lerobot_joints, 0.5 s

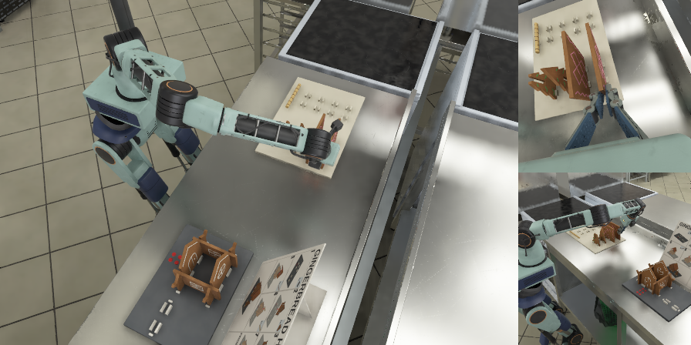R joints 37 76 65 61 -31 69 97, 665 41 81, -1 55 -84, 100 0 0, 7. Torso joints 384. Base. Camera 804 -742 1092, -24 52 -82, 91 42 0
{"j1.pos": 37.1, "j2.pos": 75.9, "j3.pos": 65.5, "j4.pos": 61.0, "j5.pos": -31.1, "j6.pos": 69.3, "j7.pos": 97.3, "grip.pos": 5, "t1.pos": 384.5, "forward.pos": 0.0, "left.pos": 0.0, "turn_left.pos": 0.0}

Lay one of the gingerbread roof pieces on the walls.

{"j1.pos": 39.3, "j2.pos": 70.7, "j3.pos": 67.6, "j4.pos": 61.9, "j5.pos": -28.5, "j6.pos": 72.9, "j7.pos": 100.6, "grip.pos": 0, "t1.pos": 382.5, "forward.pos": -0.2, "left.pos": -0.2, "turn_left.pos": 0.0}
